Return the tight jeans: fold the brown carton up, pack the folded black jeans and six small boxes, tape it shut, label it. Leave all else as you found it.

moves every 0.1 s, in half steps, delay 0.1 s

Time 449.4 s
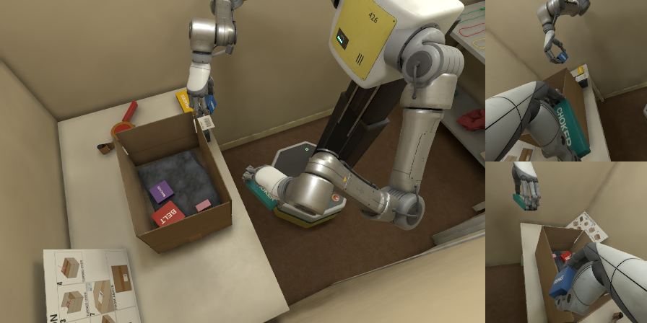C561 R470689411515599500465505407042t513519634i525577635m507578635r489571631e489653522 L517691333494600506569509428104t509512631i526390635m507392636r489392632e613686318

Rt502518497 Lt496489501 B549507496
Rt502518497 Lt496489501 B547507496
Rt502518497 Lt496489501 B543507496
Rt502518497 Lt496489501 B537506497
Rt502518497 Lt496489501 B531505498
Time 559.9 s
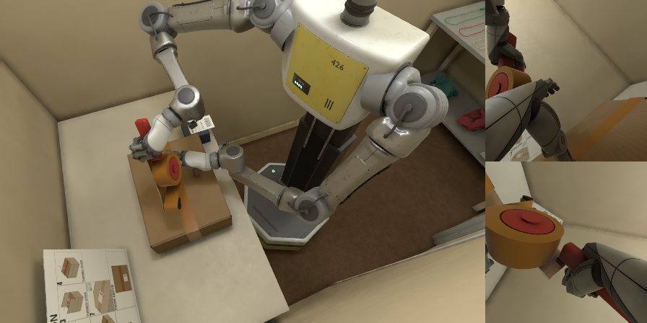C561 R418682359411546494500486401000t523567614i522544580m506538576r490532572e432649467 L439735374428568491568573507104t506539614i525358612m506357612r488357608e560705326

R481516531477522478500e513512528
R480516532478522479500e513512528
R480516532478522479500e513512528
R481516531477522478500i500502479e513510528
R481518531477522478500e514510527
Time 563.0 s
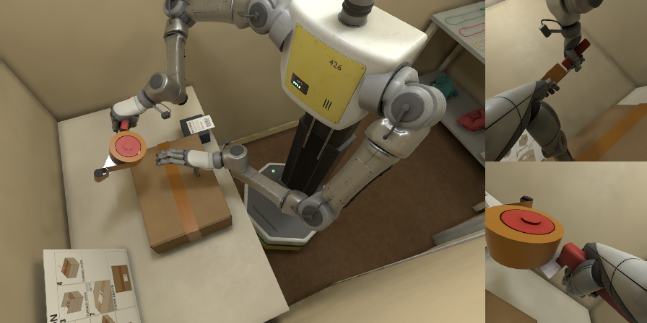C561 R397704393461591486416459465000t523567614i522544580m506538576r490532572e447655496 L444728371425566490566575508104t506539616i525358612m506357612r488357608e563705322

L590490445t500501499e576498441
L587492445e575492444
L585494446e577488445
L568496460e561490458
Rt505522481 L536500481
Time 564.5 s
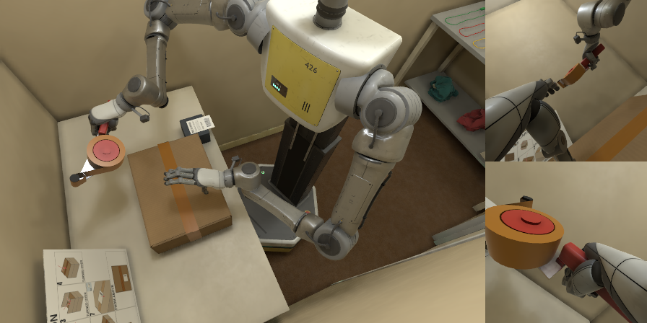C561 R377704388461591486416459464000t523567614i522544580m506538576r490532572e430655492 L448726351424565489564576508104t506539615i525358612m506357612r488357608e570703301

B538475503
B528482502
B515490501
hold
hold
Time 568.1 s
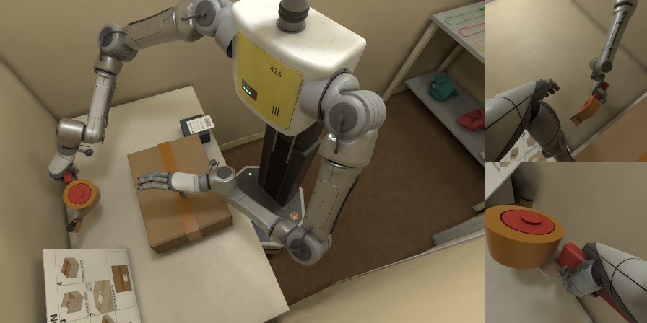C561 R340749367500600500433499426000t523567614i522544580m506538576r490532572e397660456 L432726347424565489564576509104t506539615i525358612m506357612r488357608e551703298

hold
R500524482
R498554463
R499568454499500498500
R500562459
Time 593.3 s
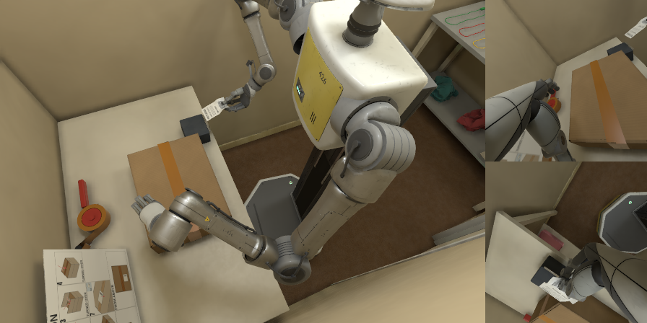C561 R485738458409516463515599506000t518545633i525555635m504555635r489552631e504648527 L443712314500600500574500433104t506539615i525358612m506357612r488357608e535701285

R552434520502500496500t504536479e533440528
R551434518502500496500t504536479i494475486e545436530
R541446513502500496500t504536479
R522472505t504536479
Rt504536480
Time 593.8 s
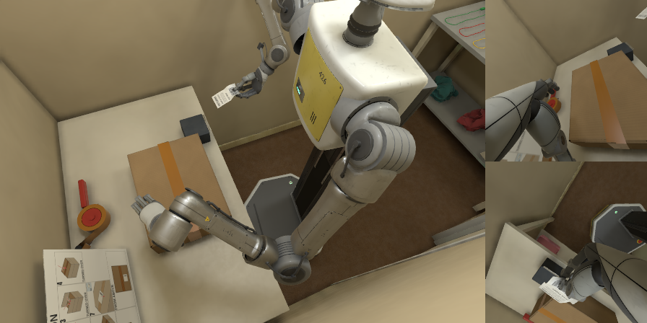C561 R497723463409522464520598508000t518545633i525556635m504555635r489551631e514632533 L443711314500600500574500433104t506539615i525358612m506357612r488357608e535701284

Rt503533482i495476487m502488493
Rt501526487i496480490m502490495
Rt501525488i496481490m501491495
Rt501525488
R506500501t501526488
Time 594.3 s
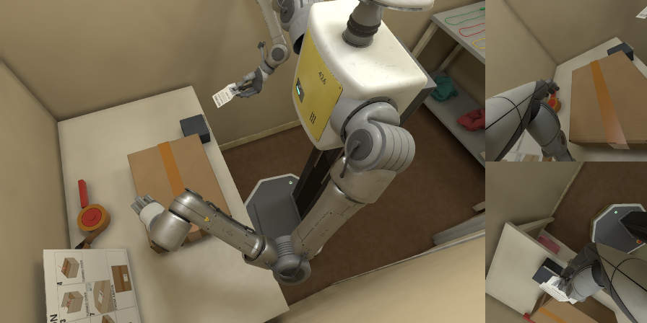C561 R496723463409521463520598508000t518545633i524556635m506555635r489551631e514631534 L442712314500600500574500433104t506539615i525358612m506357612r488357608e535701285

Rt501527487i496480490
Rt501527487
Rt501528486m500490494
Rt501529486i495479489
R498498494500496500500t501530485i495478489m500489494 L505504496497502500500
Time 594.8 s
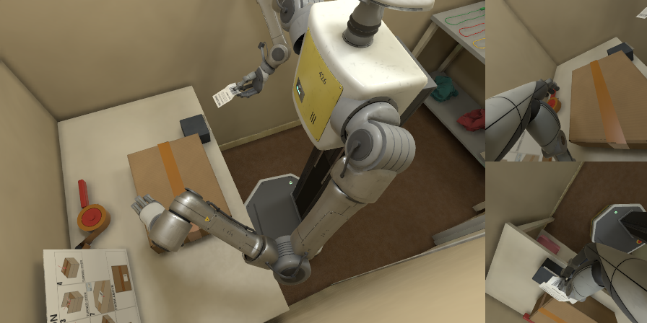C561 R497723463409521463520598508000t518545633i525556635m506555635r489551631e514632534 L443712314500600500574500433104t506539615i525358612m506357612r488357608e535701285

R472496471502484499500t501531484i495478488 L512526483493510495500
R444494447504470499500t501531484 L518548468488520489500
R427490433506464498500t502533482i494477487 L518562459486524489500
R425490432506462498500t502536480i494475486m499487493 L517562463486524489500
R426490434506462498500t502536480 L512560483486522489500
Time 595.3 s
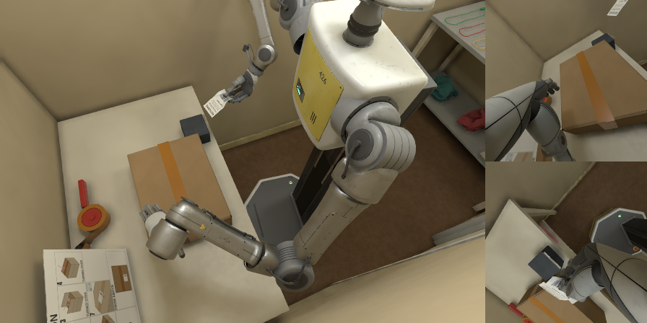C561 R485722451419523446518597515000t518545633i525555635m506555635r489551631e509628532 L446722308507599490563488423104t506539615i525358612m506357612r488357608e536699280

R427490436506462498500t502536480 L503554507487520490500
R427490436506460498500t502536480e443482471 L486536543
R427490436504462499500t502536480e434480466 L476520566
R424490435505462496500t502536480e431480463 L484508549500500500500
R425490432505462496500t502536480m499487492e428478453 L494500518e488504517
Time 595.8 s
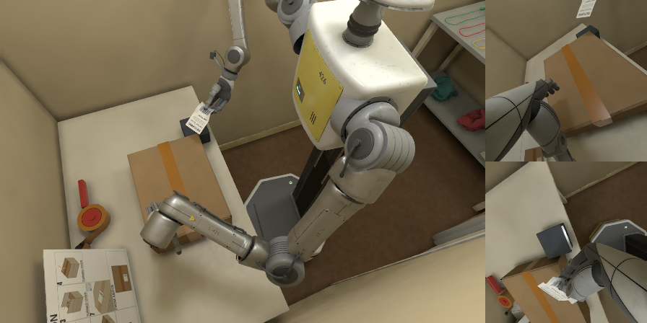C561 R465720433444528422513596525000t518545633i525555635m506555635r489551631e496623526 L443733315511598482553479418104t506539615i525358612m506357612r488357608e531699283

R425490430506462498500t502536480
R428490430507462499500t502535480
R426490431507462499500t502536480m496488493
R425490432506464498500t502536480
R422490432506464498500t502535480
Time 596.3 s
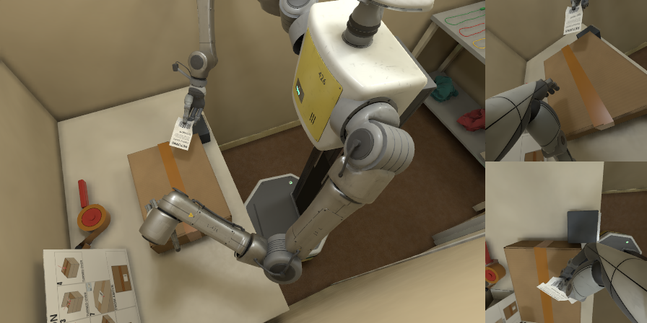C561 R446719414475532409504594532000t518545633i525555635m508556635r489551631e476617510 L443733316511598482553479418104t506539615i525358612m506357612r488357608e530699285

R423490431507462499500t502535480m498486492
R424490428507462499500t502535480
R426490428506462498500t502535481
R426490428506464498500t502535480m496487492
R426492428507464499500t502535480e451510393
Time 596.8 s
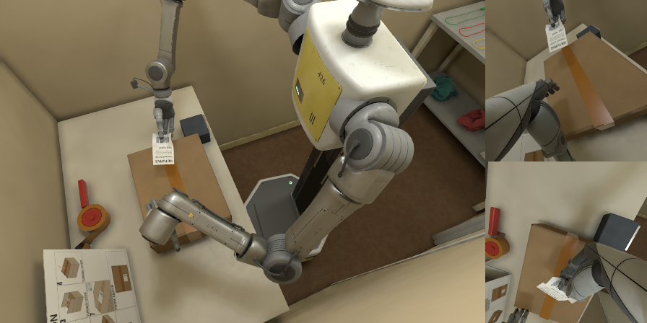C561 R426717396509537407494593536000t518545633i525555635m509555635r489551631e458611486 L443733316511598482553479418104t506539615i525358612m506357612r488357608e530699285

R427494423507464499500t502535480e457524390
R438502417504466499500t502535481e464546393
R471518410503476500500t502535481m498486492
R506536412503488500500t502535481
R519544435t502535481
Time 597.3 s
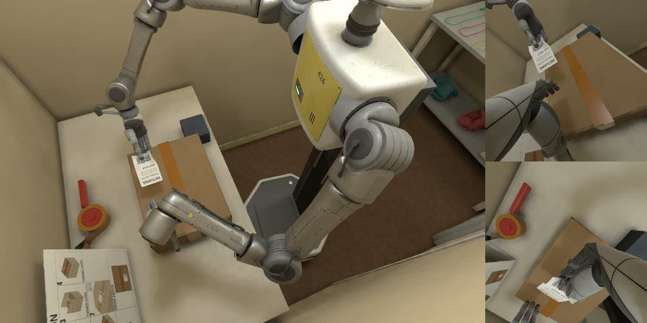C561 R412719374535540416485592537000t518545633i525555635m507556635r489551631e448618459 L443733316511598482553479418104t506539615i525358612m506357612r488357608e531699285

R517542463t502535481
R510540487t502535481
R504536499t502535481
R504536502t502535481
R503534500t502535481
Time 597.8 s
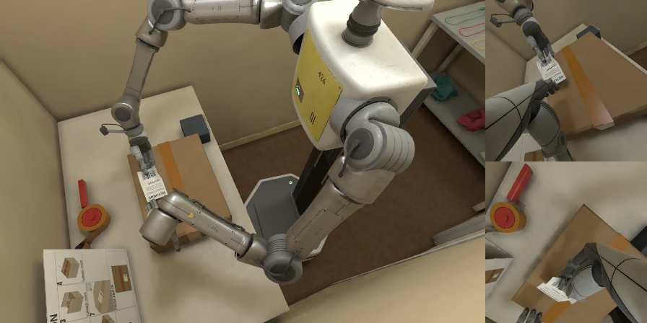C561 R415730366536541416485591538000t518545633i525555635m507556635r489551631e447629450 L443733316511598482553479418104t506539615i525358612m506357612r488357608e531699285

R503534500t502535481
R503534503t502535481
R500534510t502534481
R497528513t502534481
R498516510t502534481
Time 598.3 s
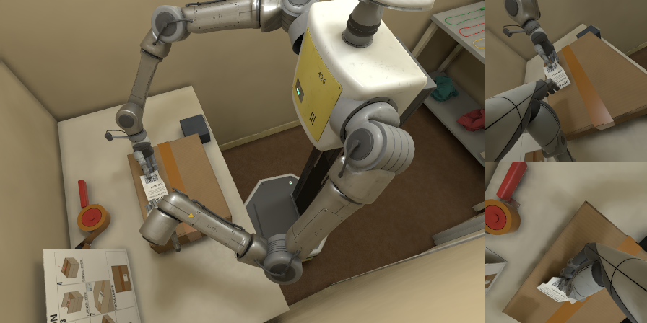C561 R415740368536541416485591538000t518545633i525555635m507556635r489551631e448637449 L443733316511598483553479418104t506539615i525358612m506357612r488357608e531699285

Rt502534481
Rt502534481
Rt502534481
Rt502534481
Rt502534481 L503498500
R501498502t502534481
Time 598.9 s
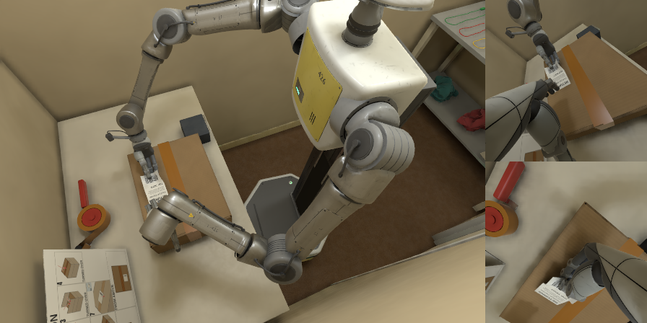C561 R414741368535541416484591538000t518545633i525555635m507556635r489551631e449640449 L443733316511598483553479418104t506539615i525358612m506357612r488357608e531699285

R500498503t502534481 L503498503
Rt502534481
Rt501534481
Rt501534481m498485491
Rt501534482
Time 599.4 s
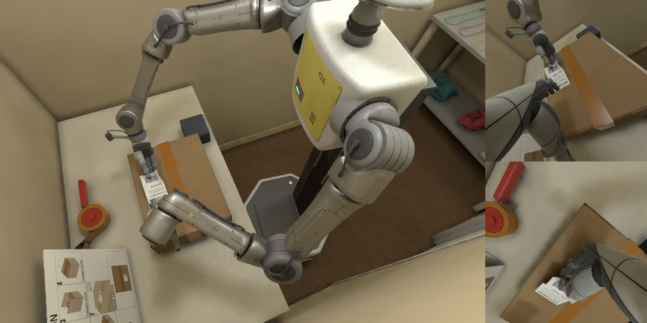C561 R414741369535541416484591538000t518545633i525555635m507556635r489551631e449640449 L443733316511598482553479418104t506539615i525358612m506357612r488357608e531699286

Rt501534482 L499504511
Rt501534482 L491516530
Rt501534481 L483524545
Rt502534481 L481526549
Rt502534481 L484528544
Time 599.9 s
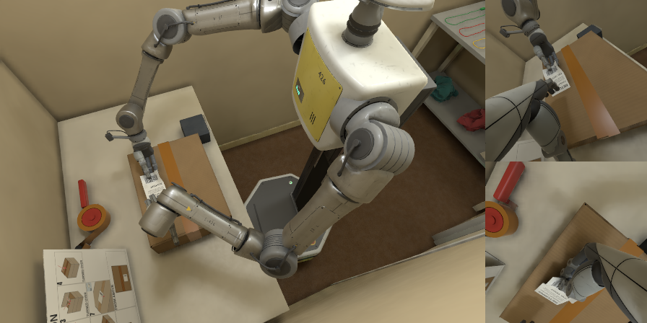C561 R414741368535541416484591538000t518545633i525555635m508555635r489551631e449640449 L440737323512598483553479418104t506539615i525358612m506357612r488357608e529700289

Rt502534482 L489528534
Rt502534482 L494528521
Rt502534482 L499530511
Rt502534482 L502530506
Rt502534482 L503530503
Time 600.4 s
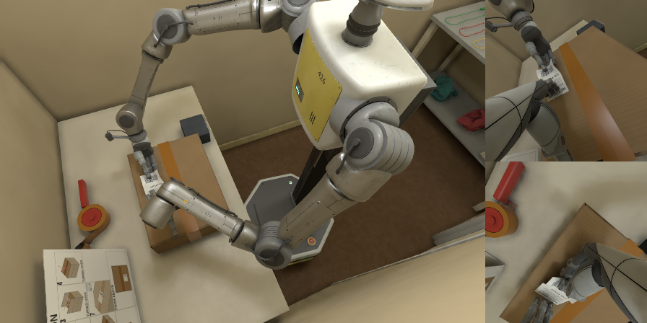C561 R414741369535541416484591538000t518545633i525555635m508555635r489551631e449640449 L437746330512598482553479418104t506539615i525358612m506357612r488357608e526701295

Rt502534482 L501522502
Rt502534482
Rt502534482 L502506499m500503503
Rt502534482 Lm500503503
Rt502534482 Lm499503504
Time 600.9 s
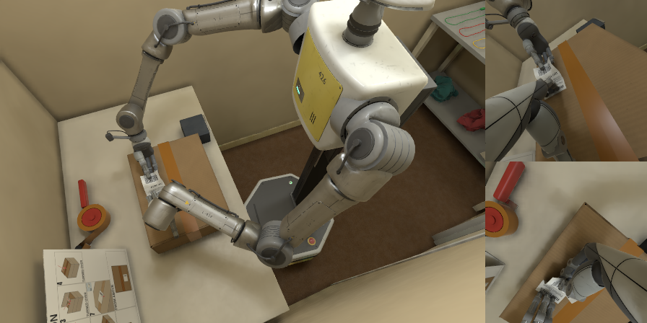C561 R414741368535541416484591538000t518545633i525555635m508555635r489551631e449640449 L437749330510598484553481418104t506539615i525358612m507355610r488357608e527702296

Rt500518493i497487494m498492496 L504504499m499503504
Rt500501500i500499500m500499500 Lm499503504
Rt500499500i500501500m500501500r500501500 Lm499504503
Lm499504503
Rt500500499i499501499m500501499r500502500 Lm499504503
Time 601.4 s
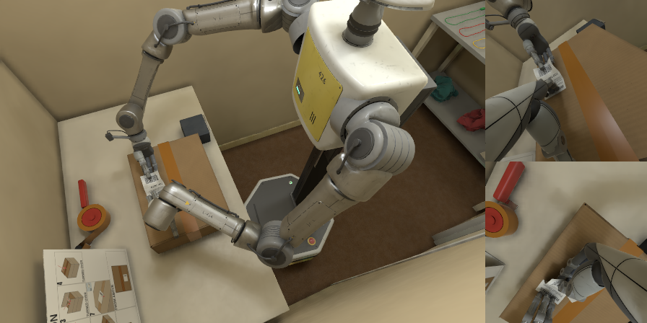C561 R414741369535541416484591538000t517543634i526557636m508556635r489552631e449640449 L437749330509598484553482417104t506539615i525358612m507356611r488357608e527702296

Rt500500499m500502499r500502500 Lm499504504
Rt499496500i500505500m501506500r500506500 Lm499505504
Rt498491500i500510500m500512500r500509500
Rt499492501i500511500m499512501r500509499
Rt499496501i499508500m499510501r500509500
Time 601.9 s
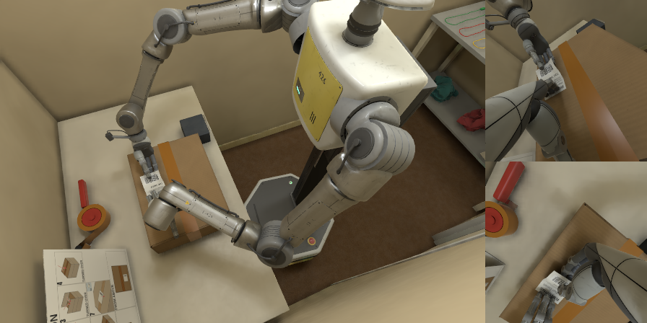C561 R414741369535541416484591538011t516537633i526565635m509565634r489560631e449640449 L437749330509598484553482417104t506539615i525358612m507356612r488357608e527702296

Ri499503500m498506501
Ri499498500m498504500 Lm499505504
Ri500497500m498503500 Lm499506504
Rm498502500
Ri500498500m499502501
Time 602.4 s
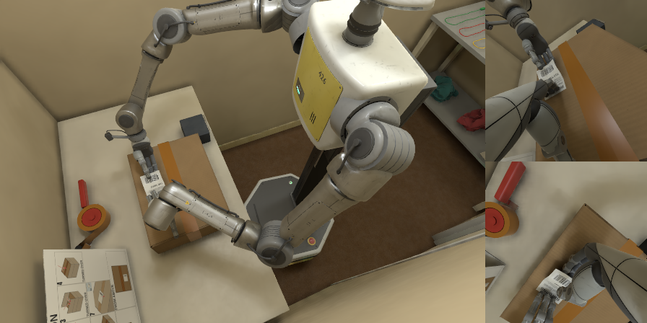C561 R414741368535541416484591538018t516534634i525568635m506569634r489567631e449639449 L437749330509598484553482417104t506539615i525358612m507356612r488357608e527702296

Ri500498500m499501501
Lm499506504
R506500501m500500501
Rm500499501
Lm499506504
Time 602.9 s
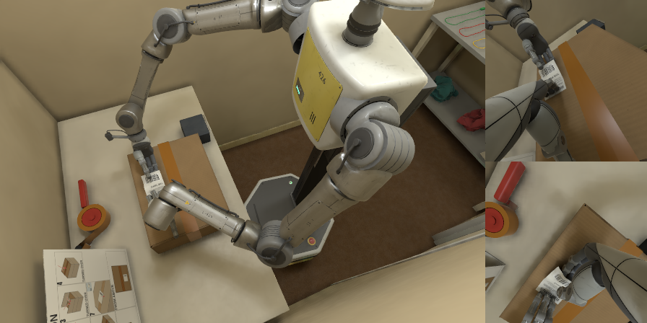C561 R414741369535541416484591538016t516535634i525566635m505569636r489567631e448639449 L437749331509598484553482417104t506539615i525358612m506357612r488357608e527702296

hold
Rm501498500 L501504504m499507504
Ri500501500m501498499 L497504515
L494506521m499505504
L493506523m500501503
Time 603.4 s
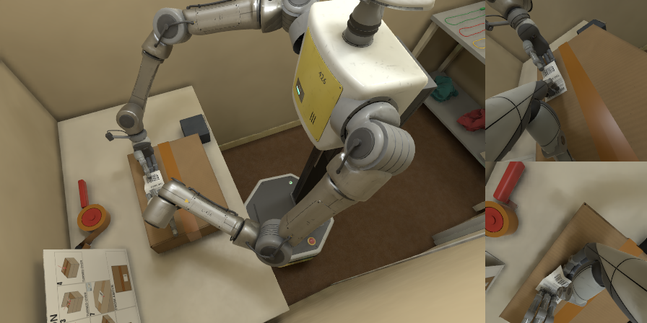C561 R414741369535541416484591538015t516534634i525566635m506567636r489567631e449640449 L436748333509598484553482417104t506539615i525358612m506363614r488357608e526702297

Ri500501501 L493508526m500496501
L493508526m501493500
L497508518m501492499
L500508510m501493499
Li501497498m501495498
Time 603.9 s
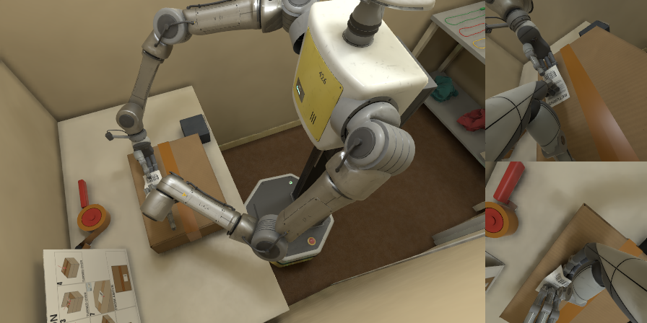C561 R414741369535541416484591538016t516534634i525567636m506566635r489567631e449640449 L434748337509598485554482418104t506539615i524360613m506360614r488357608e524701300

Li501497498m501494498
Ri500500499 Li500499500
Ri500499499 Lm501494499
Lm501497500
hold
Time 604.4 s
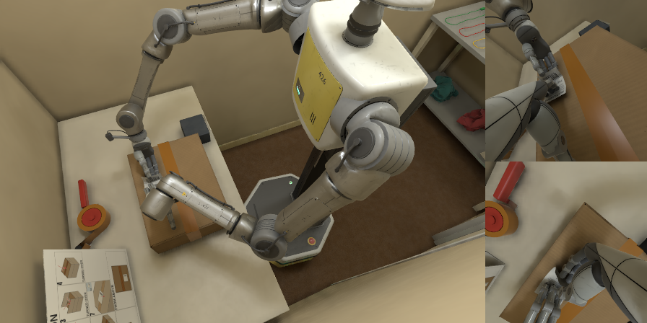C561 R414741368535541416484591538016t516534634i525568636m506566635r489567631e449640449 L434749338509598484554482418104t506539615i525357612m507354611r488357608e524701301

R499496506e498500494 Lm500501501
R497494513
R492494522i500498499 Lm500502502
R488494530i500499500 Lm500503502
R486490537 Lm500504502
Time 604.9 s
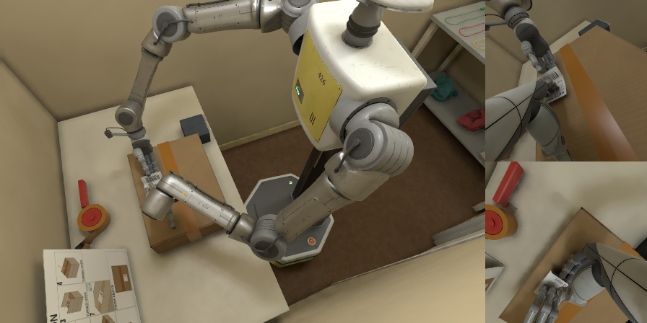C561 R413740372535541416484591538015t516534634i525566635m506566635r489567631e448638450 L434749338510598484554481418104t506539615i525357612m507354611r488357608e523702301

R484480544 Lm500504503
R482472551 Lm500504503
R482466554 Lm500505504
R477462560
R471456572e504476533 Lm501506504
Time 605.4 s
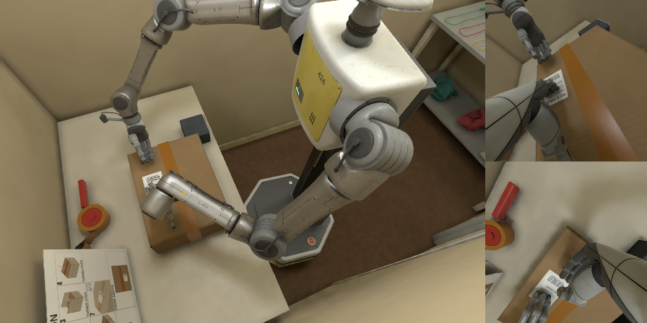C561 R407734385535541416484591538015t516534634i525566635m506566635r489567631e449635459 L434749338510598484554481418104t506539615i525357612m506355611r488357608e523702301

R467450583e507478541
R464448589e511490545 Lm501507504
R471458575
R487478539 Lm501507505
R498492507 Lm501507505
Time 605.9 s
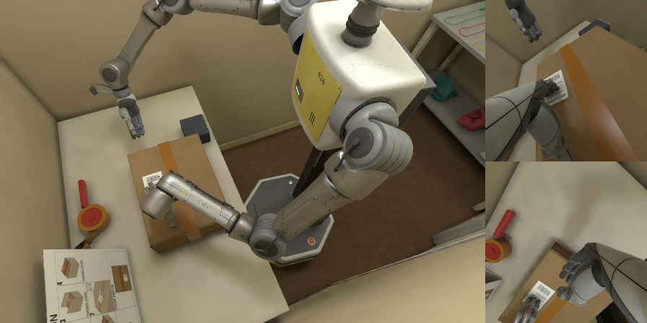C561 R399723405535541416484591538015t516534634i525566635m506566635r489567631e451629471 L433749339510598484554481418104t506539615i525357612m506356611r488357608e523702301

hold
hold
Lm501507505
R504500499 Lm501508505
hold
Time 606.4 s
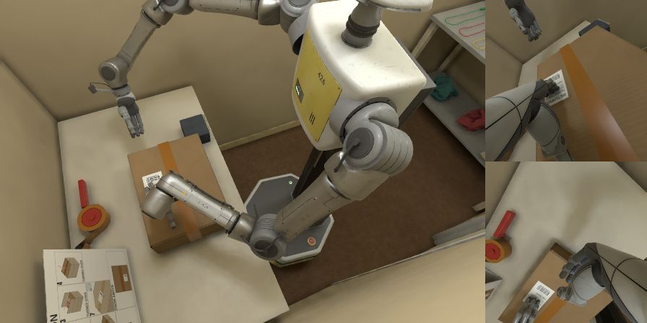C561 R398723405535541416484591538015t516534634i525566635m506566635r489567631e451628471 L433749338510598484554481418104t506539615i525357612m507356612r488357608e523702301

hold
hold
L496506511
L485506525m500508505e464482516
L479506535e456474513
L476508537m500497501e456474515
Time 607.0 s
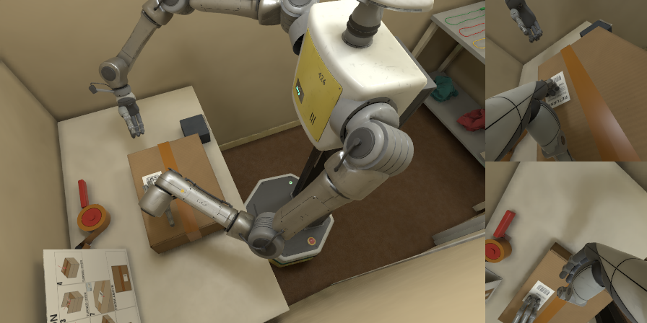C561 R399722405535541416484591538015t516534634i525566635m506566635r489567631e451629471 L432748341509598484554482418104t506539615i525357612m507366615r488357608e521701302

L476510537m500494500e454472517
L481508536m500491499e457472514
R502498499 L494500531m499490498e470480511
L510492522m499490498
L524496517m500493498
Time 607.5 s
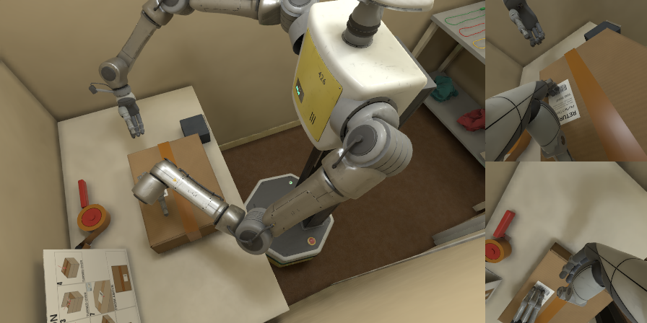C561 R399723405535541416485591538015t516534634i525566635m506566635r489567631e451629471 L426748350510598484554481418104t506539615i525357612m506361614r488357608e513696304

L532502510m500498499
L532506492m500501499
L530508473m501503500
L526508459m501504501
L525506449m501505502
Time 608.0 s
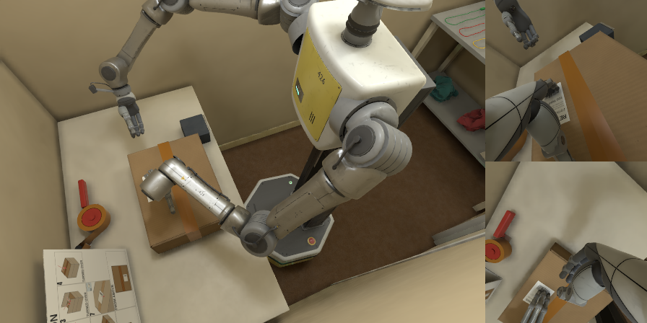C561 R399723405535541416484591538015t516534634i525566635m506566635r489567631e451628471 L432749351510598483553480418104t506539615i525357612m506354610r488357608e518699302

L526504446m500506503
L524504444i500501500m500506504
L524502444
L524502447m499506504
L512496454m499506504
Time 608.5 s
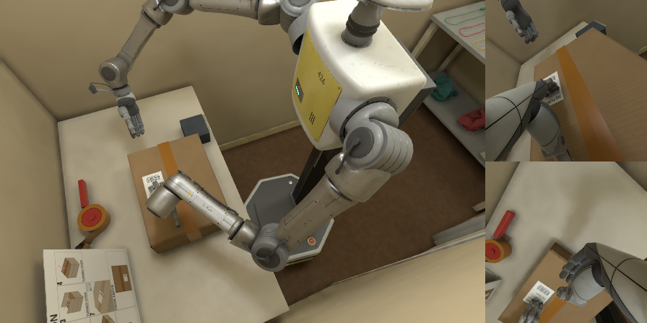C561 R399723405535541416485591538015t516534634i525566635m506566635r489567631e451629471 L438749338510598484553481418104t506539615i525358611m507355610r488357608e525700292

L498490463m499506504
L484492474m499504503
L474498487m500500501
L473504504m500497499
L478510518m500496498
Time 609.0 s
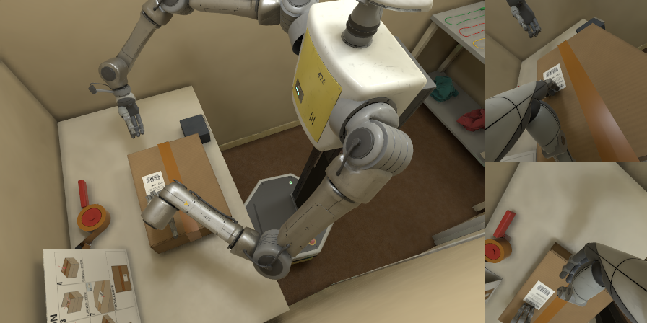C561 R399723405535541416485591538015t516534634i525566635m506566635r489567631e451629471 L436748330511598483553480418104t506539615i525358612m506361614r488357608e524697289

L481510534m498492497
L480508545m497487496
L481496544m498486495
L489482537m501480493
L495462519m501493497
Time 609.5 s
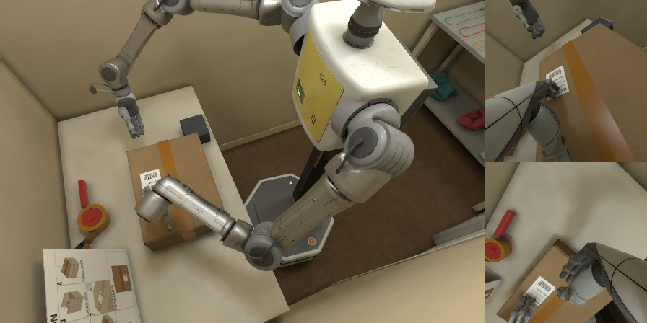C561 R399723404535541416484591538015t516534634i525566635m506566635r489567631e451629471 L430748337510598484554481418104t506539615i525358612m505360613r488357608e518696295

L502450506m501502501
L506464498m501505502
Lm501504502
hold
hold
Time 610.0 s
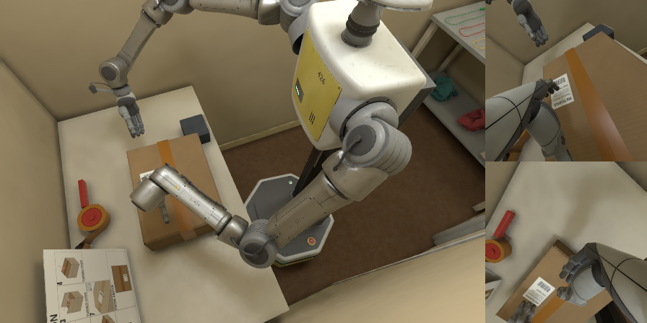C561 R399722405535541416484591538015t516534634i525566635m506566635r489567631e451628471 L430740340511598482553479418104t506539615i525358612m506356611r488357608e516694294

hold
hold
L533464484508488506500
L559430468517478515500
L572416459520474518500
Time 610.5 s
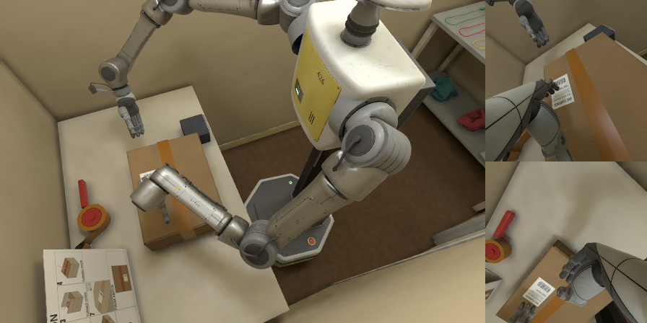C561 R398723405535541416485591538015t516534634i525566635m506566635r489567631e451628471 L431738339510598485556482419104t506539615i525358612m507357612r488357608e519696293

L574418461520472518500e590534468
L572420462520472518500e589532479
L565424465520474515500
L541452477512484508500
L516484492
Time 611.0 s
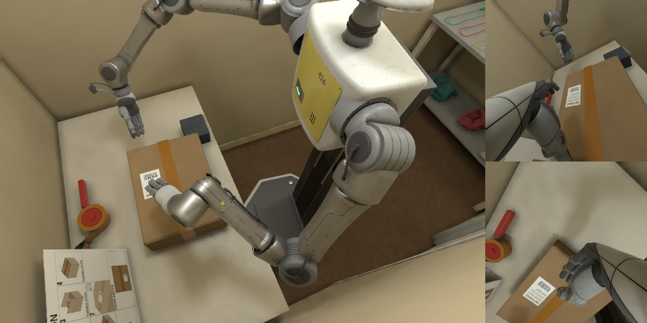C561 R399723405535541416485591538015t516534634i525566635m506566635r489567631e451629471 L449716330494600504575507435104t506539615i525358612m507357612r488357608e544704284

hold
hold
hold
hold
L472522523493510495500
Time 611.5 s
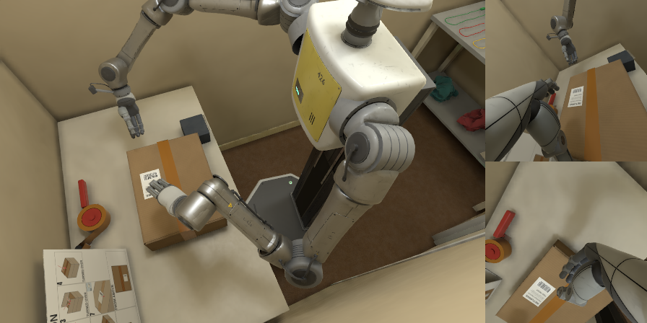C561 R398723405535541416485591538015t516534634i525566635m506566635r489567631e451629471 L450714329493600505577509437104t506539615i525358612m507357612r488357608e546705283

L441550545486520489500
L425560556483526485500
L425560556484526487500
L427560556484526487500
L432558555486526489500
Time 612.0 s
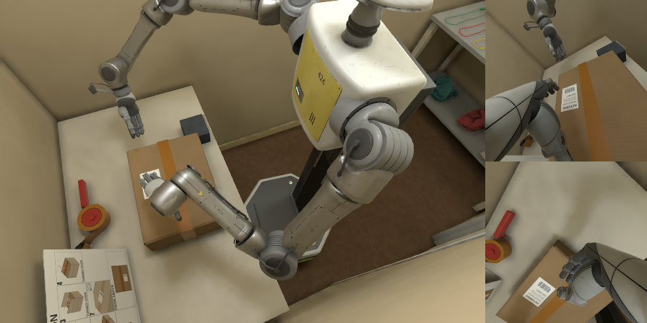C561 R398723405535541416485591538015t516534634i525566635m506566635r489567631e451629471 L436727339503600494565493424104t506539615i525358612m507357612r488357608e526699289

L439556552485522491500
L448558544488518494500
L468554531493512498500
L488548517
L499538506
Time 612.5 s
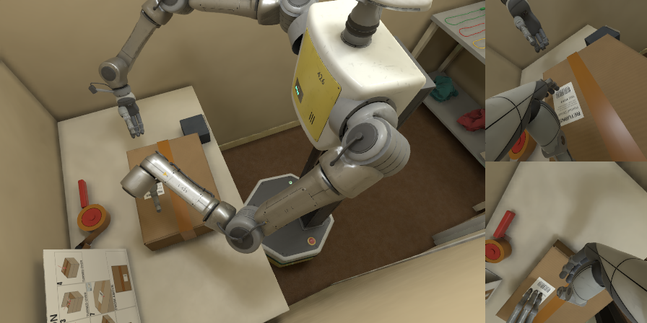C561 R398723405535541416484591538015t516534634i525566635m506566635r489567631e451628471 L421743351511598481549478416104t506539615i525358612m507357612r488357608e506690304

L503526500
L503504503
L500488510500500500500
L494490518
L494500521
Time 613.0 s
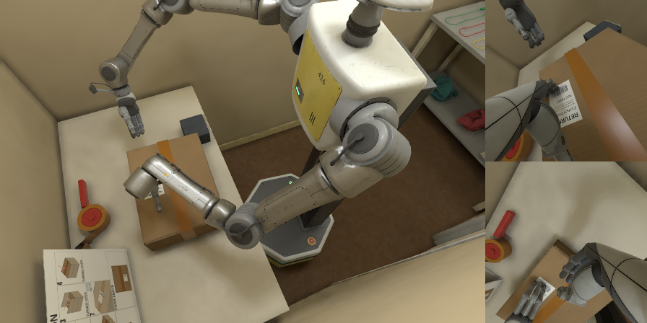C561 R399723405535541416484591538015t516534634i525566635m506566635r489567631e451628471 L421747353510598482549479415104t506539615i525358612m507357612r488357608e506691307

L499504514
L505500503
L518492503
L529488507e508506488
L533494509e509502480
